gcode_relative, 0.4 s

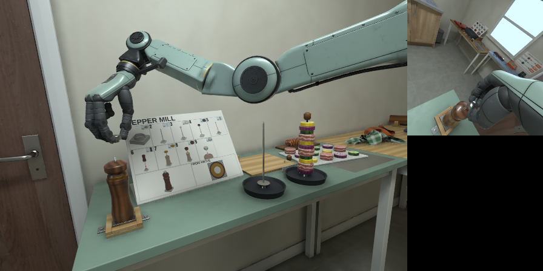R 810 122 246, -1 0 -100, 29 96 0, 16, tips 19 38 148, 31 73 150, 7 73 149, -13 51 68. Base. Camera 404 488 325, 40 -90 -19, -92 -39 -6

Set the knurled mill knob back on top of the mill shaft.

G91 G1 X0.6 Y11.6 Z-22.1 A-0.4 B0.0 C2.8 S0.9
